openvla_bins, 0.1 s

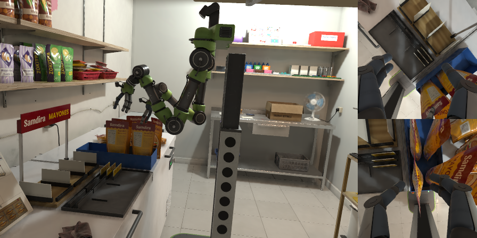R -227 13 1801, -43 88 20, 12 -17 98, 50, tips 0 -34 146, 12 33 147, -12 33 147. L -327 -61 1566, -35 93 -8, -62 -16 77, 102, tips 0 61 145, 12 -59 147, -12 -59 147. Base. Camera 1477, 6 -98 -17

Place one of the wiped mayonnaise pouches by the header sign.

128 137 130 128 128 128 84 128 125 128 128 130 128 128 130 128 128 128 128 128 128 128 208 128 128 128 128 128 128 128 128 128 128 128 128
